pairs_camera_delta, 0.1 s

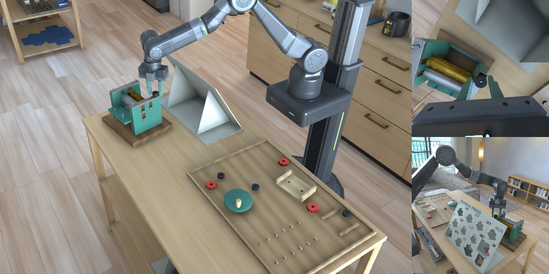R -208 -185 1652, -1 78 62, 97 15 -18, 35. Base. Camera 1073, 0 -78 -63

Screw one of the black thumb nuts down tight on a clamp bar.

position x=+0 y=+1 z=+1 rotation rx=+0.0 ry=-22.2 rz=-17.9 | base forward=+0 left=+0 turn_left=+0.0
